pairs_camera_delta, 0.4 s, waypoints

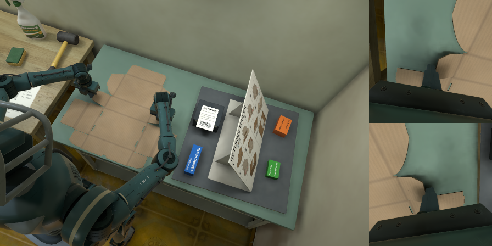R -107 -11 1362, -5 44 89, 94 33 -12, 0. L -476 -141 1406, -5 43 90, 94 33 -10, 0. Base. Camera 1262, 5 -43 -90

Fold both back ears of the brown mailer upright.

R: position x=-38 y=-28 z=-25 rotation rx=+0.0 ry=-0.2 rz=+0.0 | L: position x=+42 y=-1 z=-35 rotation rx=-0.1 ry=+0.1 rz=+0.0 | base forward=+0 left=+0 turn_left=+0.0
